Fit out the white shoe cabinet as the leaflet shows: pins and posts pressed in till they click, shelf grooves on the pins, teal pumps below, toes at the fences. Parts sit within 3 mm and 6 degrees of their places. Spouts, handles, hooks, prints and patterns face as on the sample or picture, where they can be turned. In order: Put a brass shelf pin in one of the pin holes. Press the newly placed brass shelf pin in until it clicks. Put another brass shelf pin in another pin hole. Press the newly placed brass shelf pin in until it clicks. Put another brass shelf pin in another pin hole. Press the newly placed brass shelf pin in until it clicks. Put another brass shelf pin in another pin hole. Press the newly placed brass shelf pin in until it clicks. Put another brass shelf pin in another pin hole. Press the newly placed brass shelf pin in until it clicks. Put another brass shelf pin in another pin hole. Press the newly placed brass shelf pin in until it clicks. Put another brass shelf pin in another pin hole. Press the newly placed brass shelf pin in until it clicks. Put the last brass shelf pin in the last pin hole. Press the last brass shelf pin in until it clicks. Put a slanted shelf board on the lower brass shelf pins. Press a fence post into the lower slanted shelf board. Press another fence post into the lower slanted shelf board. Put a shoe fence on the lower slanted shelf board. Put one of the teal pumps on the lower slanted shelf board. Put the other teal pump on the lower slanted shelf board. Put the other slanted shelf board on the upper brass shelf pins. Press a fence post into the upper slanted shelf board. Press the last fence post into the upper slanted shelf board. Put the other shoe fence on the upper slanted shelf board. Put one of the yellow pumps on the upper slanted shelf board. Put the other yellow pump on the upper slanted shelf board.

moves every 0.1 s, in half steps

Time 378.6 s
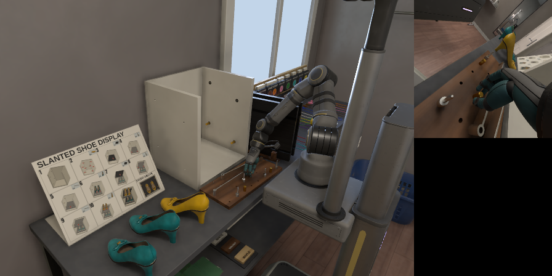C527 R554684526500600500434500425013t513526604i520551606m505552605e617577532

Rt500503500i500494500m500495500
Rt500503500i500494500m500495500
Rt500503501i500494500m500495500
Rt500499501i500494500m500495500
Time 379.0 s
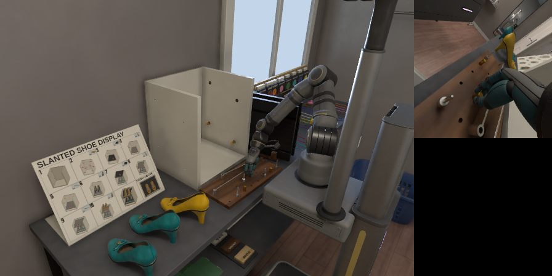C527 R554684526500600500434500425006t513528605i520545606m505547606e617577532

R499500502t500503499i499498499m500499499
Rt501508497i499497498m500498498
Rt501512495i499498498m500497497
Rt501508498i500500499m500498499
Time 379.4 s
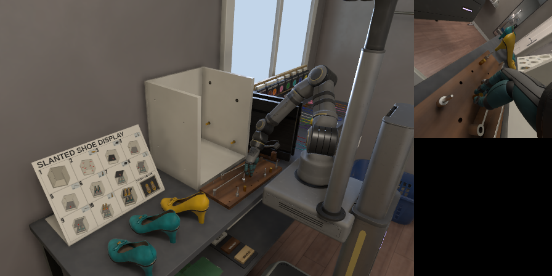C527 R554684526500600500434500425004t512528604i520543606m505547605e616577533

Ri500500499
Ri500500499
Ri500500499
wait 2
R500490500
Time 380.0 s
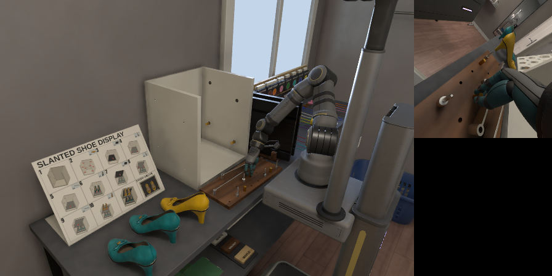C527 R554684526500600500434500425004t512528604i520543606m505547605e616577533

R500478500
R499464502
R495454505502502500500
R484444518512508499500
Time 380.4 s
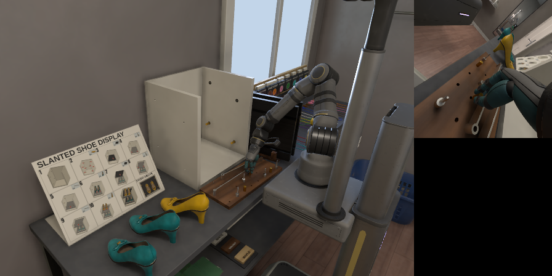C527 R554680526500600501434501425004t512528605i520543606m505547605e617575530

R469438534520514499500
R456436549532518497500
R445440562538522495500
R440442569544526496500
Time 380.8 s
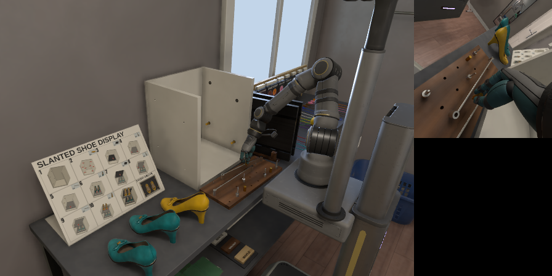C527 R548671533502599514428512431004t512528605i520543606m505547605e614567521

R437442574546528495500t503508497i499500498m500497498
R439438580546528495500m500496498
R441434583546528495500t502509497i499497498
R443424589546528495500
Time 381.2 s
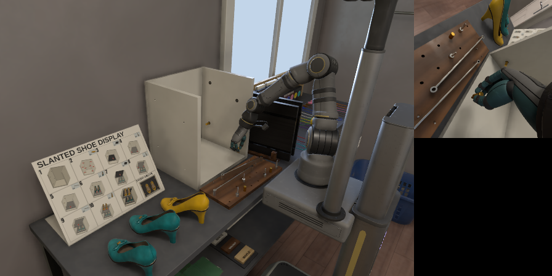C527 R539662546509593537420529448004t514530604i520546605m505547605e605561512

R444416593546528495500
R442408596546528495500i499495498
R443406598546528495500
R440406594547528497500
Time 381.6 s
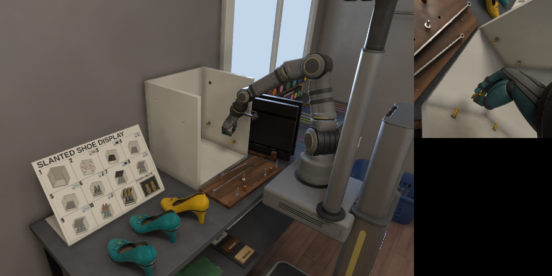C527 R531648561519581556414541469004t514530604i520545605m505547605e598559506

R438410588547528499500
R435414583547528499500
R434420577548528501500
R434426569548528501500
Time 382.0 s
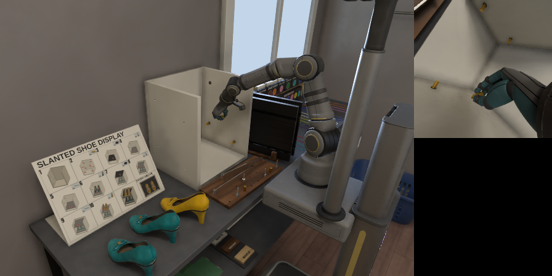C527 R521634574529565570412547492004t514530604i521545605m505547605e590560505

R435432564549528501500
R435438558549526499500
R439442555549526499500
R442446552549526499500
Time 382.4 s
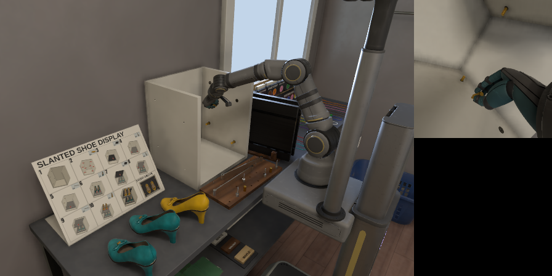C527 R512623584539547579412545517004t514530604i521545605m505547605e580565507

R448448549549528497500
R452452548549528497500t499507498
R453454546548528495500
R457458545546526495500
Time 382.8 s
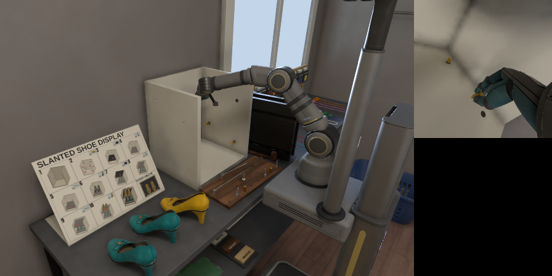C527 R504615592552525581417539541004t513530604i520545605m505547605e568573509

R463460544544526496500
R473464543540522497500
R485470540534520496500
R496478538526514496500
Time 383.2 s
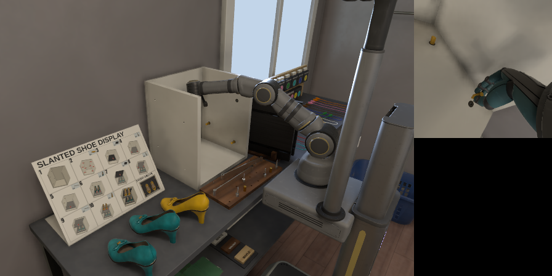C527 R499608598563507577425530559004t513529604i520545605m505547605e558586511

R506484534518510498500
R513490530
R514494524
R512498516
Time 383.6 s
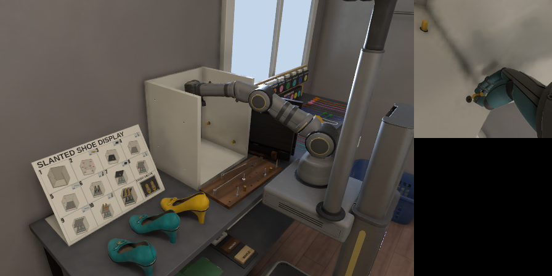C527 R500606603566500575428526564004t513529604i520545605m506547605e556592513

hold
hold
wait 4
R502500501
hold
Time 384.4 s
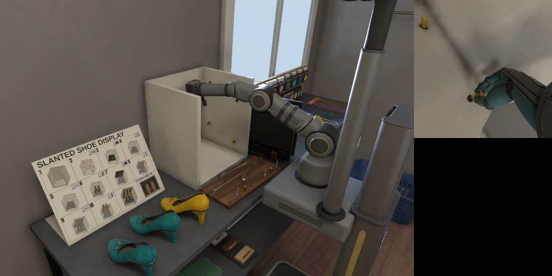C527 R501606604566500575428526564004t513529604i520545605m506547605e556591513

hold
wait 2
R506500507505498497500t501511496i498495498m499494497
R509502512508494492500t501512496m499493497
R509500514508494492500t501513496i498494498m499492497
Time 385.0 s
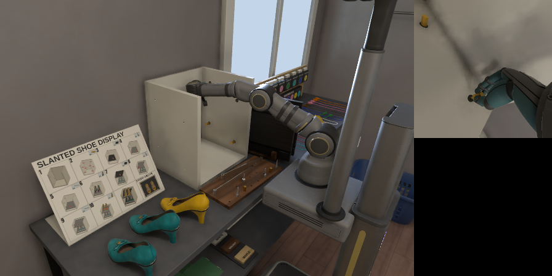C527 R502606604566498576427526564003t513530604i520545605m505547605e556590513

R508498515t501512496
R505496513
R505498513
R512498516
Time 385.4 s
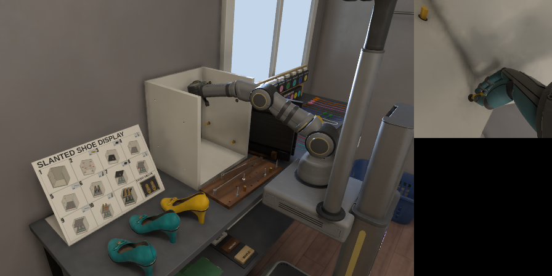C527 R502606607564495577427526563003t513530604i520545605m504547606e557590513

R521498518
R520498516
R518498514
hold
